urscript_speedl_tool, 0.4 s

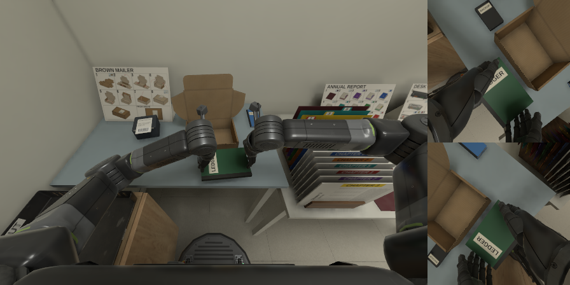R 62 448 334, -74 65 18, 67 68 31, 30, tips 56 104 74, 26 144 97, 4 155 100, -18 148 94, -39 119 90. L 28 449 329, 70 66 29, 71 -67 -19, 30, tips 55 -104 75, 26 -143 97, 4 -155 100, -18 -148 94, -40 -123 85. Base. Head 0 49. Camera 586, 0 75 66, 100 0 0

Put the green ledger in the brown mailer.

speedl(in_tool([0.139, -0.030, 0.009, 0.00, 0.00, 0.00]), a=5) # right
rq_move(182) # right
set_thumb([0.000, 0.000, 0.000]) # right
set_index([0.000, 0.000, 0.000]) # right
set_middle([0.000, -0.005, 0.004]) # right
set_ring([0.002, -0.009, 0.009]) # right
set_little([0.000, 0.000, 0.000]) # right
speedl(in_tool([0.141, -0.007, -0.031, 0.00, 0.00, 0.00]), a=5) # left
rq_move(181) # left
set_thumb([0.000, 0.000, 0.000]) # left
set_index([0.000, 0.000, 0.000]) # left
set_middle([0.000, 0.003, 0.001]) # left
set_ring([0.000, -0.001, -0.005]) # left
set_little([0.000, 0.000, 0.000]) # left
set_base([0.000, 0.000, 0.000])
set_head([0.00, 0.00])
